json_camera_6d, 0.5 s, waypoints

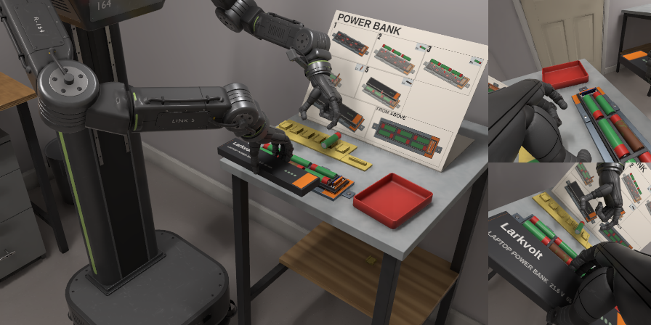R 48 0 1117, 3 83 55, 68 -42 60, 52, tips 13 8 105, 17 72 105, 3 72 105, -10 72 102, -23 67 91. L 171 -93 1236, -34 93 15, -74 -36 56, 40, tips 13 -4 97, 13 -75 98, 5 -36 63, -8 -34 56, -18 -32 50. Base. Camera 708, -2 -83 -56
{"right": {"position": [0.048, 0.000, 1.117], "rotation": [-0.736, -0.360, 0.574, 0.677, -0.423, 0.603], "gripper": 0.052, "thumb": [0.013, 0.008, 0.105], "index": [0.017, 0.072, 0.105], "middle": [0.003, 0.072, 0.105], "ring": [-0.010, 0.072, 0.102], "little": [-0.023, 0.067, 0.091]}, "left": {"position": [0.171, -0.093, 1.236], "rotation": [-0.579, -0.077, -0.811, -0.742, -0.361, 0.564], "gripper": 0.040, "thumb": [0.013, -0.004, 0.097], "index": [0.013, -0.075, 0.098], "middle": [0.005, -0.036, 0.063], "ring": [-0.008, -0.034, 0.056], "little": [-0.018, -0.032, 0.050]}, "base": [0.000, 0.000, 0.000]}

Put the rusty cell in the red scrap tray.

{"right": {"position": [0.019, 0.017, 1.090], "rotation": [-0.736, -0.366, 0.569, 0.677, -0.420, 0.605], "gripper": 0.037, "thumb": [0.015, 0.045, 0.095], "index": [0.017, 0.050, 0.102], "middle": [0.003, 0.059, 0.103], "ring": [-0.010, 0.067, 0.102], "little": [-0.023, 0.067, 0.091]}, "left": {"position": [0.119, -0.047, 1.205], "rotation": [-0.577, -0.086, -0.812, -0.742, -0.359, 0.566], "gripper": 0.040, "thumb": [0.013, -0.003, 0.098], "index": [0.013, -0.075, 0.098], "middle": [0.004, -0.036, 0.062], "ring": [-0.008, -0.034, 0.056], "little": [-0.018, -0.032, 0.050]}, "base": [0.000, 0.000, 0.000]}
